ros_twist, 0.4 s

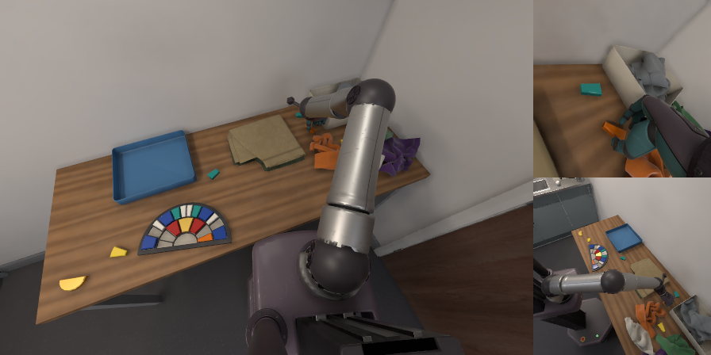R 717 -122 32, 0 1 -100, 74 -67 0, 16, tips 15 25 124, 15 68 125, 6 44 75, -10 40 66, -21 39 59. Base. Camera 10 148 803, 49 -4 -87, -7 -100 0

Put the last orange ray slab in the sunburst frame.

twist: {linear: {x: 0.002, y: -0.001, z: -0.022}, angular: {x: 0.00, y: 0.00, z: 0.00}}
gripper: {position: 0.008}
thumb: {thumb_x: 0.001, thumb_y: 0.012, thumb_z: 0.000}
index: {index_x: 0.001, index_y: -0.011, index_z: 0.000}
middle: {middle_x: -0.002, middle_y: 0.000, middle_z: -0.001}
ring: {ring_x: 0.000, ring_y: 0.000, ring_z: -0.003}
little: {little_x: 0.000, little_y: 0.000, little_z: 0.000}
cmd_vel: {linear: {x: 0.000, y: 0.000}, angular: {z: 0.000}}
